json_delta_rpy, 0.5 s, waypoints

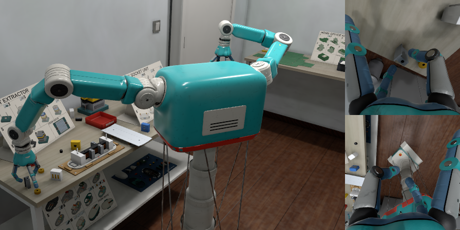R 353 -273 359, 0 0 -100, -100 0 0, 19, tips 0 -16 123, 93 0 111, 0 16 123, -96 0 108. L 157 730 50, 1 0 -100, 29 -96 0, 35, tips 0 23 123, 92 0 112, 0 -25 123, -96 0 108. Base. Camera -1192 727 912, 82 -39 -41, -41 -91 4

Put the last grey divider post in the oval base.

{"right": {"position": {"x": 0.0, "y": 0.1, "z": 0.0}, "thumb": {"thumb_x": 0.0, "thumb_y": -0.1, "thumb_z": 0.0}, "index": {"index_x": 3.3, "index_y": 0.0, "index_z": -3.2}, "middle": {"middle_x": 0.0, "middle_y": -0.2, "middle_z": 0.0}, "ring": {"ring_x": 0.4, "ring_y": 0.0, "ring_z": 0.5}}, "left": {"position": {"x": -0.3, "y": -0.6, "z": -6.1}, "rotation": {"roll": 0.1, "pitch": 0.0, "yaw": 0.0}, "grip": 0.14, "thumb": {"thumb_x": 0.0, "thumb_y": -9.5, "thumb_z": 0.0}, "index": {"index_x": 3.9, "index_y": 0.0, "index_z": -3.9}, "middle": {"middle_x": 0.0, "middle_y": 8.3, "middle_z": 0.0}, "ring": {"ring_x": 0.0, "ring_y": 0.0, "ring_z": -0.2}}}
